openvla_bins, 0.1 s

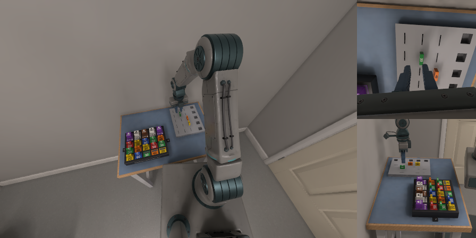R 1 -59 818, 0 59 81, 93 -30 22, 23. Camera 710, 0 -59 -81

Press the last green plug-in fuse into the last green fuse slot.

130 129 133 128 133 135 53
